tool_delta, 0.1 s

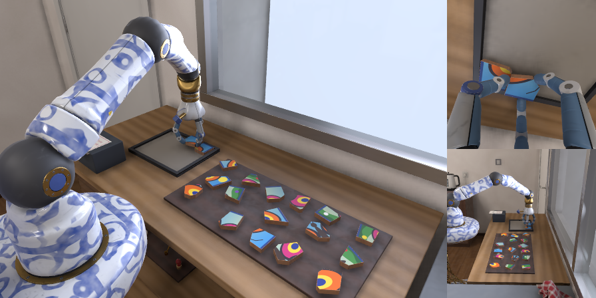R -114 542 989, 0 100 1, -59 -1 81, 48, tips 0 -31 147, 29 16 147, -28 16 147. Base. Camera 576, -1 51 86, 100 2 0

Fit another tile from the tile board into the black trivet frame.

R500500500500500500485t500502499i497498499m503499499 B500500500
